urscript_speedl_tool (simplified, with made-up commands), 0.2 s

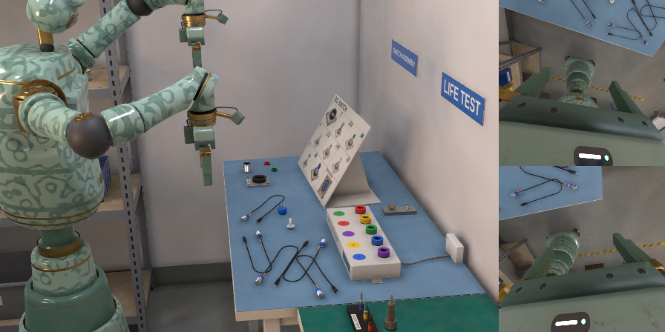R -128 570 1479, 0 100 0, 12 0 -99, 110. L -168 406 1889, 0 100 0, 12 0 -99, 110. Base. Camera 898, -2 35 93, 100 4 0

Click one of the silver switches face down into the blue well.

right: speedl(in_tool([0.000, 0.000, 0.003, 0.00, 0.00, 0.00]), a=5)
right: rq_move(0)
left: speedl(in_tool([0.000, 0.000, 0.000, 0.00, 0.00, 0.00]), a=5)
left: rq_move(0)
set_base([0.011, -0.002, 0.00])
